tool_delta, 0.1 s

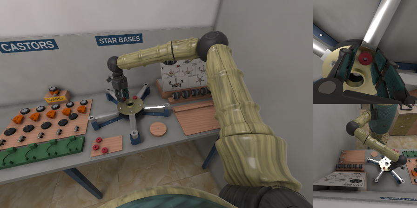R -222 526 658, 0 100 -1, 55 0 84, 40. Base. Head -24 42. Camera 624, 0 66 75, 100 0 0

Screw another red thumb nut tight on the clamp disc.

R501500503499501494500 B500500500 E501500
